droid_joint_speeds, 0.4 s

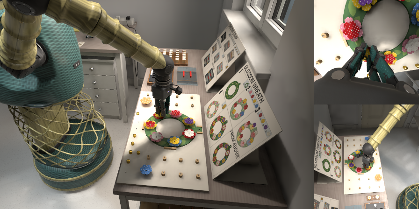R joints 137 25 27 109 -51 -49 66, 711 -183 60, 0 0 -100, -37 -93 0, 13. Torso joints 445. Camera 856 -939 694, -17 77 -61, 98 22 0

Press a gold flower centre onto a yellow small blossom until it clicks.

[-0.01, -0.01, -0.01, 0.00, 0.01, 0.01, 0.02, 0.93, 0.000]
